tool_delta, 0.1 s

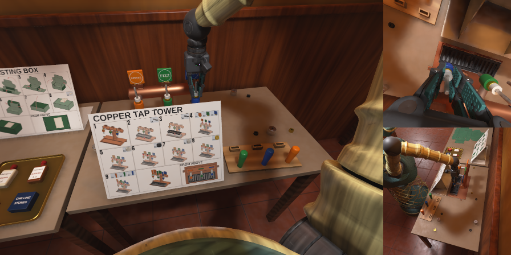R 16 372 600, 0 100 0, -99 0 -17, 18. Base. Camera 1322, 0 69 72, 100 0 0

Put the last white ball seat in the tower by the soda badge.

R500500500500500500519 B500500500
